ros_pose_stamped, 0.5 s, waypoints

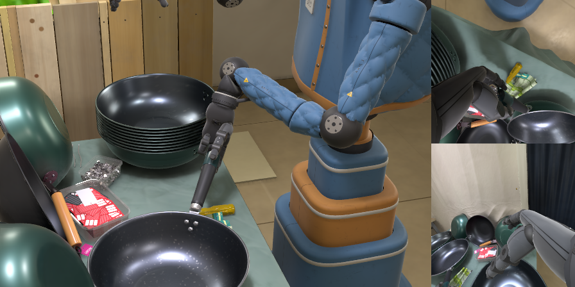R 550 -128 419, 6 76 -64, 99 4 15, 96, tips 17 -13 122, 29 106 123, 6 107 125, -18 107 121. L 453 197 135, 49 80 -34, -5 42 91, 40, tips 16 -18 124, 26 -74 125, 6 -74 125, -13 -41 59. Camera 828 1543 1008, -24 -83 -51, -96 27 1
right_pose: {position: {x: 0.5503, y: -0.1284, z: 0.4186}, orientation: {x: -0.604, y: -0.675, z: -0.337, w: 0.256}}
right_gripper: {position: 0.0960}
right_thumb: {thumb_x: 0.0168, thumb_y: -0.0127, thumb_z: 0.1219}
right_index: {index_x: 0.0291, index_y: 0.1059, index_z: 0.1235}
right_middle: {middle_x: 0.0056, middle_y: 0.1070, middle_z: 0.1246}
right_ring: {ring_x: -0.0180, ring_y: 0.1068, ring_z: 0.1211}
left_pose: {position: {x: 0.4526, y: 0.1966, z: 0.1345}, orientation: {x: 0.119, y: 0.811, z: 0.526, w: 0.227}}
left_gripper: {position: 0.0397}
left_thumb: {thumb_x: 0.0164, thumb_y: -0.0181, thumb_z: 0.1238}
left_index: {index_x: 0.0260, index_y: -0.0743, index_z: 0.1248}
left_middle: {middle_x: 0.0056, middle_y: -0.0742, middle_z: 0.1250}
left_ring: {ring_x: -0.0133, ring_y: -0.0410, ring_z: 0.0594}

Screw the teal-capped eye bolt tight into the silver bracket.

right_pose: {position: {x: 0.5502, y: -0.1284, z: 0.4186}, orientation: {x: -0.604, y: -0.675, z: -0.337, w: 0.256}}
left_pose: {position: {x: 0.4527, y: 0.1969, z: 0.1338}, orientation: {x: -0.082, y: 0.814, z: 0.459, w: 0.345}}
left_gripper: {position: 0.0409}
left_thumb: {thumb_x: 0.0164, thumb_y: -0.0178, thumb_z: 0.1238}
left_index: {index_x: 0.0261, index_y: -0.0750, index_z: 0.1248}
left_middle: {middle_x: 0.0056, middle_y: -0.0758, middle_z: 0.1250}
left_ring: {ring_x: -0.0131, ring_y: -0.0407, ring_z: 0.0661}
